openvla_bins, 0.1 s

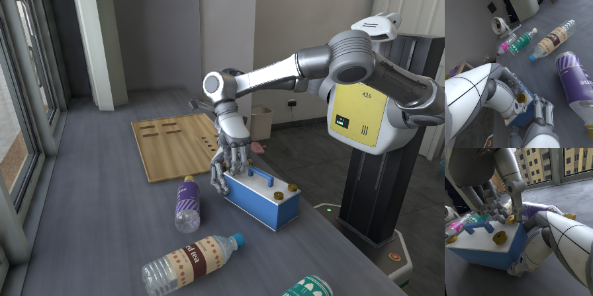R 48 106 890, 53 79 -32, -76 28 -58, 84, tips 10 1 134, 27 104 137, 8 99 136, -11 46 60. L 28 53 842, 1 90 44, -46 -38 80, 25, tips 15 -30 135, 26 -71 136, 7 -71 135, -11 -44 71. Base. Camera 521, 0 -90 -43

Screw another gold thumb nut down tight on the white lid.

128 128 128 128 128 128 170 128 128 128 128 128 128 128 128 128 128 128 128 128 128 128 128 128 128 50 129 125 128 128 131 128 128 130 128 128 128 128 128 128 128
